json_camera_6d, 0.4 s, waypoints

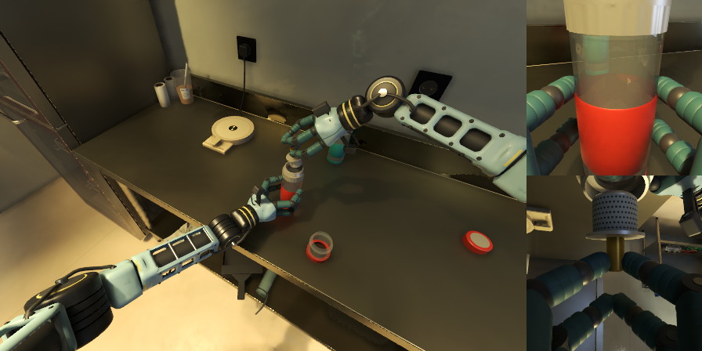R 67 -76 568, -75 31 58, -23 70 -68, 5, tips 19 -9 129, 19 12 130, -19 3 131, -19 -6 130. L 76 40 678, 78 -46 43, 63 56 -54, 50, tips 19 34 131, 19 -32 131, -19 -32 131, -19 34 131. Base. Camera 588, 0 -69 -72
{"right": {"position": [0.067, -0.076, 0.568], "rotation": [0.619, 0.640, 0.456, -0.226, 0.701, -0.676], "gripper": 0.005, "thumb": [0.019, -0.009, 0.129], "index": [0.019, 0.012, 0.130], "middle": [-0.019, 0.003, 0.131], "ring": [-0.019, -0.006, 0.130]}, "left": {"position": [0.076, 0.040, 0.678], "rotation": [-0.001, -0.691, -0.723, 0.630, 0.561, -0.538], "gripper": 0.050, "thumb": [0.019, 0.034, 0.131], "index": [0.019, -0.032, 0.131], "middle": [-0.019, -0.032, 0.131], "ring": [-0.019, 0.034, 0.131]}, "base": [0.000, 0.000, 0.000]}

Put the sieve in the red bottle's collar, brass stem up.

{"right": {"position": [0.069, -0.062, 0.582], "rotation": [0.570, 0.660, 0.489, -0.226, 0.698, -0.679], "gripper": 0.000, "thumb": [0.019, 0.014, 0.115], "index": [0.019, -0.026, 0.102], "middle": [-0.019, -0.034, 0.098], "ring": [-0.019, 0.030, 0.101]}, "left": {"position": [0.076, 0.041, 0.679], "rotation": [0.003, -0.690, -0.723, 0.631, 0.563, -0.535], "gripper": 0.035, "thumb": [0.019, 0.006, 0.123], "index": [0.021, 0.011, 0.111], "middle": [-0.017, 0.012, 0.110], "ring": [-0.017, -0.011, 0.110]}, "base": [0.000, 0.000, 0.000]}
